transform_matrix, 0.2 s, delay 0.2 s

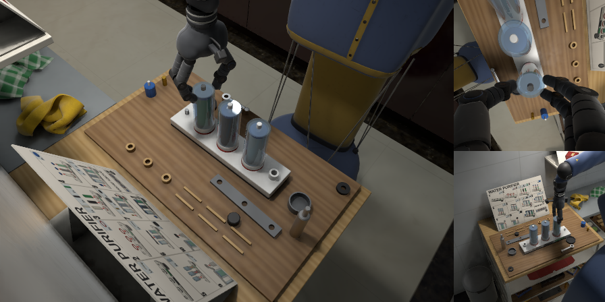R 616 -154 186, 1 0 -100, 90 -43 0, 46, tips 0 -35 176, 15 35 178, -15 32 178. Camera 1069 230 760, -48 -32 -82, -60 80 4
matrix: 0.429 0.903 0.007 0.616 0.903 -0.429 0.005 -0.154 0.007 0.004 -1.000 0.186; gripper: 0.046; thumb: 0.000 -0.035 0.176; index: 0.015 0.035 0.178; middle: -0.015 0.032 0.178

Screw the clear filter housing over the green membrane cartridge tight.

matrix: 0.925 0.381 0.004 0.617 0.381 -0.925 -0.005 -0.153 0.002 0.007 -1.000 0.186; gripper: 0.031; thumb: 0.000 -0.011 0.168; index: 0.015 0.016 0.173; middle: -0.015 0.015 0.173
